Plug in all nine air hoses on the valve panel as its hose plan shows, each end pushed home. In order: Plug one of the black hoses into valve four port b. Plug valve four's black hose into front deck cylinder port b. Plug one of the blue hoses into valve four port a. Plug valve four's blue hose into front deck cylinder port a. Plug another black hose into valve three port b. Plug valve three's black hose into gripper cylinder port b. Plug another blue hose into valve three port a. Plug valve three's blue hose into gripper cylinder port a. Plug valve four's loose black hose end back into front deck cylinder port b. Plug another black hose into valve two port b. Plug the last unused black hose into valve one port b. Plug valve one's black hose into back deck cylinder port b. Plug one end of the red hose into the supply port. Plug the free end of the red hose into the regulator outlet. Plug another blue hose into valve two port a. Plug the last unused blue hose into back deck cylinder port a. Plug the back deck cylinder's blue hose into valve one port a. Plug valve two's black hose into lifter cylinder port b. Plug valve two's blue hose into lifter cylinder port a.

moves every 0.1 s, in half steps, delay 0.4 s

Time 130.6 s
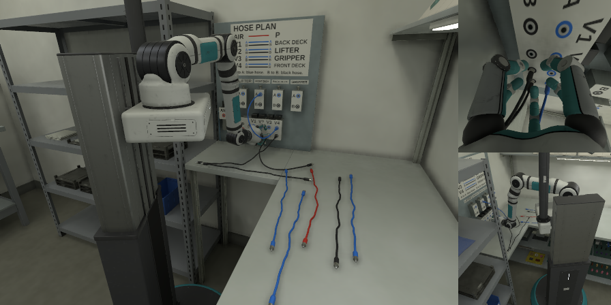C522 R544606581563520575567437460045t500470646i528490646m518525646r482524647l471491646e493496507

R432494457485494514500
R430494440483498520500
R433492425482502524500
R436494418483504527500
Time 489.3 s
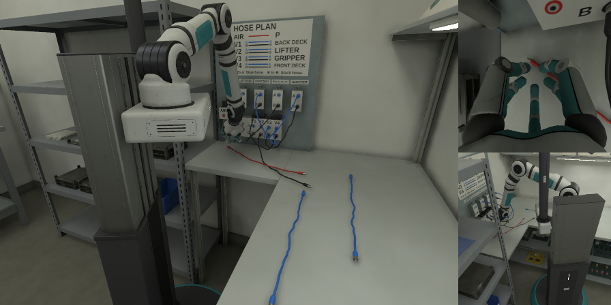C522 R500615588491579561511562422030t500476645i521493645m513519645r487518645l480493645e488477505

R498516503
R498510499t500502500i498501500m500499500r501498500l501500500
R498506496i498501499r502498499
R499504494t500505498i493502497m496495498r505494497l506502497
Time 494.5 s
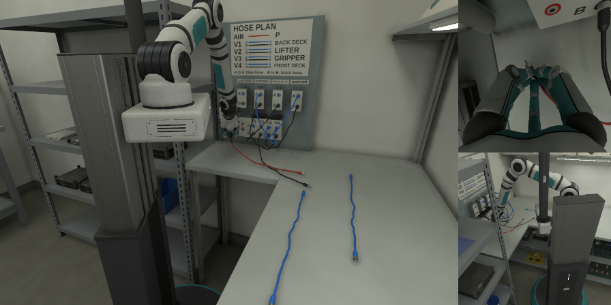C522 R500607585508588548501548412010t500487647i512496647m508511647r492510647l487496647e479465502

R517490508499526474500m492496496
R518496513505524474500
R517500518507520478500m491496496
R513500520506514482500m491496495
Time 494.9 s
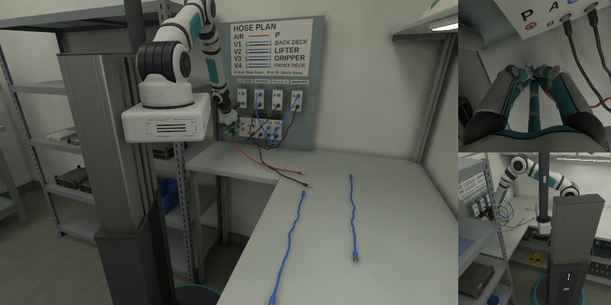C522 R505601585530588538491542410010t500487647i512496647m508511647r492510647l487496647e472464503

R511502516504508488500
R507502510
R505500506r510500497
hold
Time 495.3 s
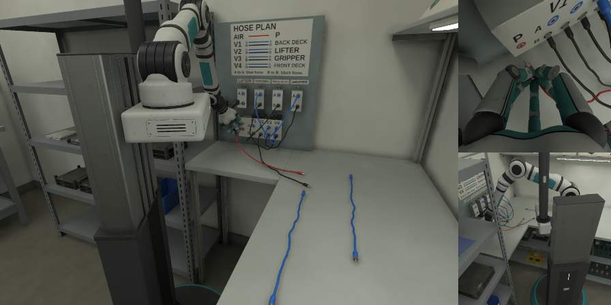C522 R509601588551579533483547413010t500487647i512496647m508511647r492510647l487496647e468470507

R501498498
Rm490496495
hold
hold
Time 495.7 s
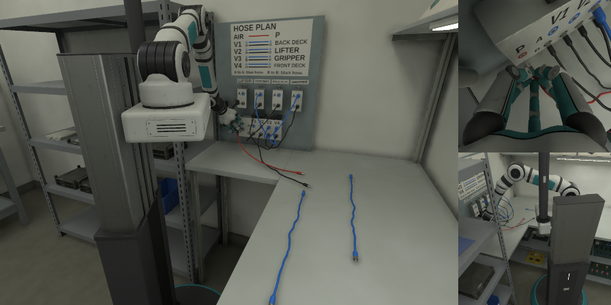C522 R511601591555577533483549414010t500487647i512496647m508511647r492510647l487496647e468472508

hold
hold
Rm489496495
hold
Rr510501497
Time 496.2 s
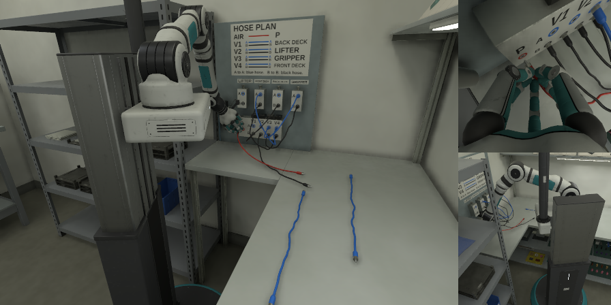C522 R511601591555577533483549414010t500487647i512496647m508511647r492510647l487496647e468472508

hold
hold
Rm489496494
hold
hold
Rm488496494
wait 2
Rm488495494
hold
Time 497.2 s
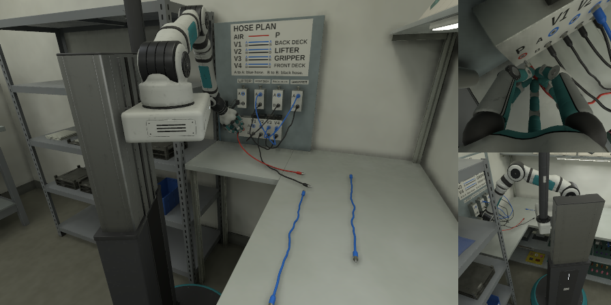C522 R511601591555577533483549414010t500487647i512496647m508511647r492510647l487496647e468472508

hold
Rm487495494
hold
R501498498500502500500r511501497
R505502506496504502500
R507504510492504504500
R504502508
R502498504m487495493
R502496501
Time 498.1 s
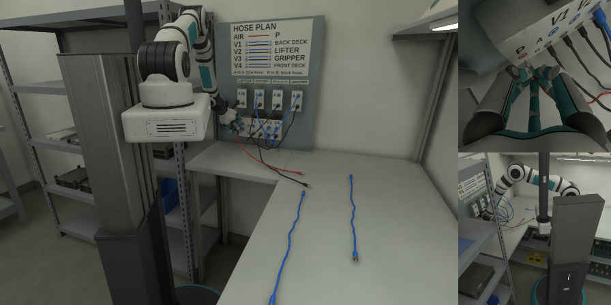C522 R511601592555577532482548414010t500487647i512496647m508511647r492510647l487496647e468473508

R502498501
R502498501
R502498501504498498500
R501498498512492494500
